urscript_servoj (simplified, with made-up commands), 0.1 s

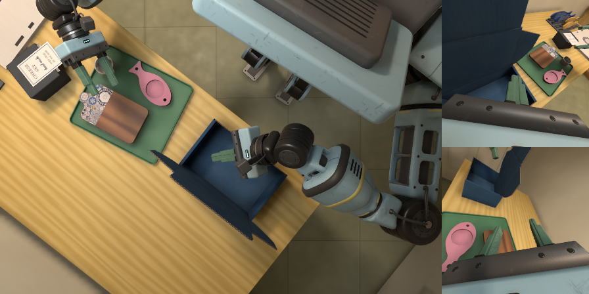R joints 52 52 2 105 -72 71 -94, 532 -309 199, 44 84 -32, 66 -6 75, 58. L joints 118 38 -78 127 -123 65 56, 500 23 209, 58 -52 -63, -65 -76 3, 0. Torso joints 391. Base. Camera 454 22 1015, 3 -1 -100, -61 79 -2
right: servoj([0.9083, 0.9077, 0.0362, 1.8258, -1.2533, 1.2380, -1.6408])
right: rq_move(121)
left: servoj([2.0555, 0.6649, -1.3669, 2.2195, -2.1401, 1.1391, 0.9730])
left: rq_move(255)
set_torso([0.391])
set_base([0.000, 0.000, 0.0000])

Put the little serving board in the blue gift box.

right: servoj([0.8008, 0.9211, 0.0943, 1.9048, -1.3422, 1.1704, -1.7231])
left: servoj([2.0542, 0.4929, -1.4136, 2.1219, -2.1983, 1.2075, 1.0513])
set_torso([0.392])
